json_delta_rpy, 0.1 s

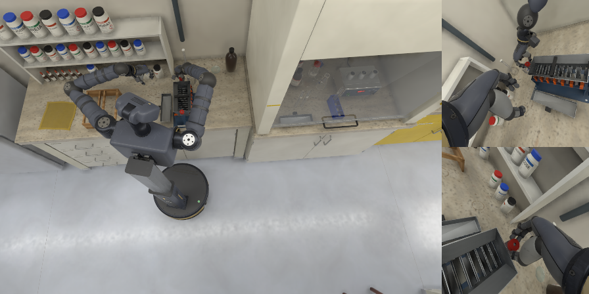R 634 10 221, 0 0 -100, 64 77 0, 22, tips 6 26 123, 24 62 125, 5 64 125, -10 42 56, -22 41 51. L 470 161 384, 0 0 -100, -87 50 0, 46, tips 15 -16 124, 24 -77 126, 7 -77 125, -10 -40 66, -21 -39 60. Base. Camera -382 -475 1690, 35 7 -93, 18 -98 -1

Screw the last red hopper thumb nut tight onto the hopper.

{"right": {"position": {"x": -0.4, "y": -0.3, "z": 0.1}, "rotation": {"roll": -0.3, "pitch": 0.1, "yaw": 6.9}, "grip": 0.28, "thumb": {"thumb_x": -0.1, "thumb_y": -1.7, "thumb_z": 0.1}, "index": {"index_x": 0.2, "index_y": 1.7, "index_z": 0.0}, "middle": {"middle_x": -0.3, "middle_y": 1.5, "middle_z": 0.0}}}
